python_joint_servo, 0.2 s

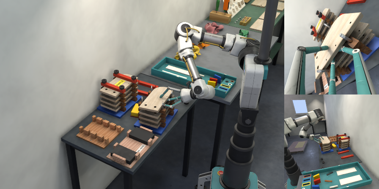R joints 106 1 -122 126 -136 106 144, 497 -23 156, 86 -20 -46, -45 11 -89, 15, tips 0 -19 195, 6 10 196, -7 10 196. Torso joints 359. Base. Camera 227 1748 1437, 18 -80 -57, -98 -22 0
arm.servo_j([1.854, 0.010, -2.123, 2.198, -2.380, 1.858, 2.505])
arm.gripper.move(0.015)
arm.move_thumb(0.000, -0.019, 0.195)
arm.move_index(0.006, 0.010, 0.196)
arm.move_middle(-0.007, 0.010, 0.196)
torso.move(0.359)
base.move(0.000, 0.000, 0.000)

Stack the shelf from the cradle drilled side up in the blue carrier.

arm.servo_j([1.824, -0.018, -2.125, 2.204, -2.381, 1.892, 2.535])
arm.gripper.move(0.046)
arm.move_thumb(0.000, -0.032, 0.199)
arm.move_index(0.027, 0.015, 0.199)
arm.move_middle(-0.027, 0.014, 0.199)
